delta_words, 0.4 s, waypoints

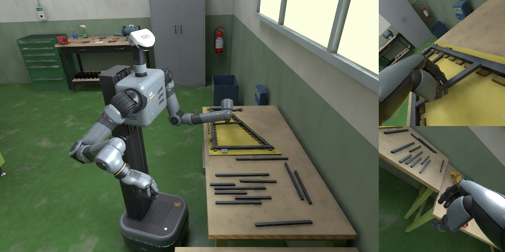R -199 732 713, 5 100 0, 99 -5 -14, 41, tips 17 18 124, 26 76 125, 6 76 125, -13 41 66. L 239 864 1509, 5 100 6, -2 7 -100, 5, tips 16 -36 123, 24 -58 124, 6 -58 124, -13 -42 57. Base. Camera 909, -2 51 86, 100 4 0

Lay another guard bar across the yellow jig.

R right 0 open 1t500500499i500501500r500500500 L left 1 down 8 away 6 tipleft 2 close 5t507465482i498519491m500518490r500499499 B500500500
